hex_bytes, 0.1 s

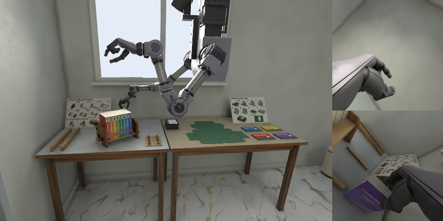R -404 469 1689, -9 97 21, -97 -4 -23, 36, tips 15 21 125, 23 72 125, 5 72 125, -11 40 66, -27 37 60. L -269 -4 873, -77 62 -17, 63 77 -6, 12, tips 15 -27 124, 22 -65 125, 5 -43 74, -11 -40 66, -27 -38 59. Base. Camera 1438, 1 28 96, 100 -2 0

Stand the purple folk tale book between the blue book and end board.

8067FE805800800800A11800800800800800800800800800800800800800800800800800800800800800DE8800800800800800800800800800800800800800800800800800800
